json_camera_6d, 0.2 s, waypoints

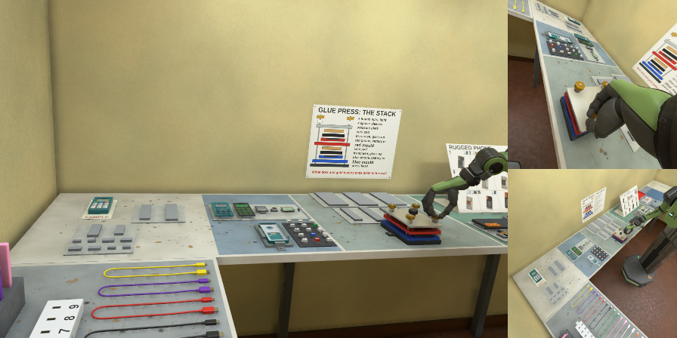R 593 147 1228, -12 98 18, -84 -20 51, 11, tips 16 39 121, 21 56 122, 4 73 125, -12 65 122. Base. Camera 478, 7 -97 -23
{"arm": {"position": [0.593, 0.147, 1.228], "rotation": [-0.530, 0.093, -0.843, -0.839, -0.201, 0.505], "gripper": 0.011, "thumb": [0.016, 0.039, 0.121], "index": [0.021, 0.056, 0.122], "middle": [0.004, 0.073, 0.125], "ring": [-0.012, 0.065, 0.122]}, "base": [0.000, 0.000, 0.000]}

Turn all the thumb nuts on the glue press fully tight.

{"arm": {"position": [0.596, 0.142, 1.231], "rotation": [-0.523, 0.101, -0.846, -0.844, -0.201, 0.497], "gripper": 0.031, "thumb": [0.014, 0.023, 0.125], "index": [0.021, 0.074, 0.126], "middle": [0.004, 0.066, 0.125], "ring": [-0.013, 0.069, 0.122]}, "base": [0.000, 0.000, 0.000]}
